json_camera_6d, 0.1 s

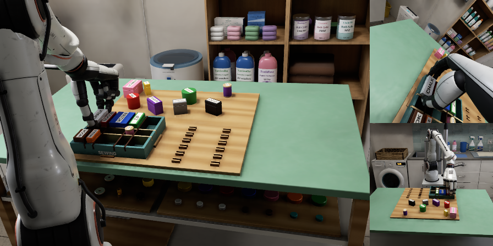R -255 -26 1139, 13 87 47, 24 -49 84, 64, tips 21 21 177, 34 107 178, 9 107 178, -15 61 80, -31 60 73. Base. Camera 559, -8 -88 -47
{"arm": {"position": [-0.255, -0.026, 1.139], "rotation": [-0.963, -0.005, 0.271, 0.238, -0.492, 0.838], "gripper": 0.064, "thumb": [0.021, 0.021, 0.177], "index": [0.034, 0.107, 0.178], "middle": [0.009, 0.107, 0.178], "ring": [-0.015, 0.061, 0.080], "little": [-0.031, 0.060, 0.073]}, "base": [0.000, 0.000, 0.000]}

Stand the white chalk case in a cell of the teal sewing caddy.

{"arm": {"position": [-0.255, -0.026, 1.139], "rotation": [-0.963, -0.004, 0.270, 0.238, -0.490, 0.838], "gripper": 0.050, "thumb": [0.022, 0.025, 0.176], "index": [0.034, 0.105, 0.178], "middle": [0.009, 0.105, 0.177], "ring": [-0.015, 0.061, 0.079], "little": [-0.031, 0.060, 0.072]}, "base": [0.000, 0.000, 0.000]}
